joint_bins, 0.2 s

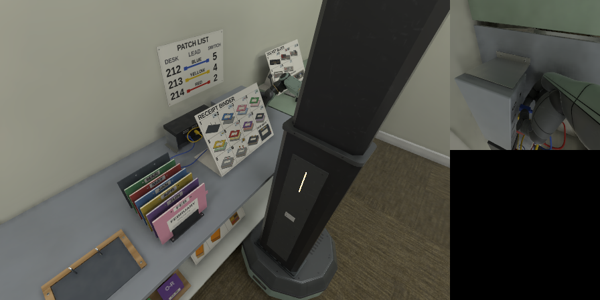R joints -55 29 53 52 -89 77, 207 586 873, -89 46 -1, 3 4 -100, 1, tips 23 41 128, 25 67 131, 8 55 75, -14 52 67. Torso joints 707. Base. Camera -720 -152 1552, 52 52 -67, 71 -71 0

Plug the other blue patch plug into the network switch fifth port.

128 130 126 128 128 128 0 128 128 128 128 128 128 128 128 128 128 128 128 128 128 128 128
